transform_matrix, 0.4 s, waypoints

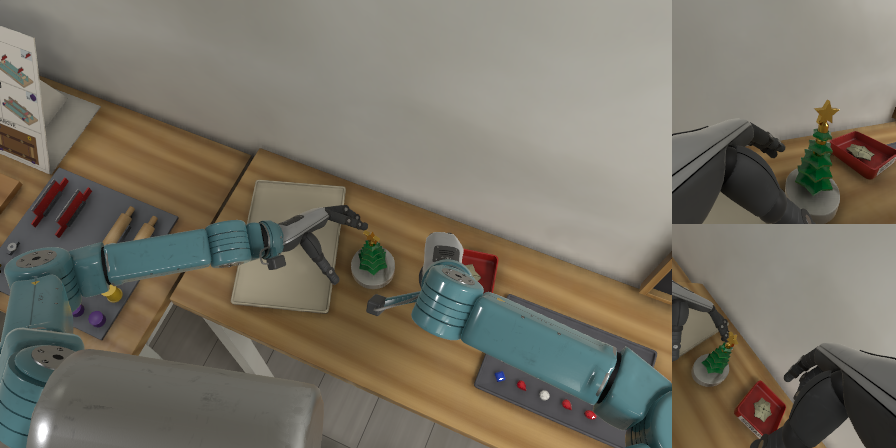R 436 -70 1103, 0 1 -100, 96 26 1, 54, tips 15 -1 124, 15 94 125, 6 44 74. L 475 105 960, 6 -71 -70, -100 0 -8, 96, tips 15 8 124, 21 -102 125, 4 -104 125. Base. Camera 68 -161 2038, 37 25 -89, 45 -89 -7
right matrix: -0.263 0.965 0.005 0.436 0.965 0.263 0.006 -0.070 0.005 0.006 -1.000 1.103; gripper: 0.054; thumb: 0.015 -0.001 0.124; index: 0.015 0.094 0.125; middle: 0.006 0.044 0.074
left matrix: -0.053 -0.997 0.056 0.475 -0.700 -0.003 -0.714 0.105 0.712 -0.077 -0.698 0.960; gripper: 0.096; thumb: 0.015 0.008 0.124; index: 0.021 -0.102 0.125; middle: 0.004 -0.104 0.125
base: 0.000 0.000 0.000

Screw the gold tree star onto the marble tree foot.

right matrix: -0.263 0.965 0.004 0.437 0.965 0.263 0.005 -0.070 0.004 0.005 -1.000 1.102; thumb: 0.015 0.000 0.124
left matrix: -0.060 -0.998 0.016 0.462 -0.826 0.041 -0.562 0.157 0.560 -0.047 -0.827 0.998; gripper: 0.095; thumb: 0.015 0.008 0.125; index: 0.021 -0.101 0.125; middle: 0.004 -0.101 0.125
base: 0.000 -0.001 0.000
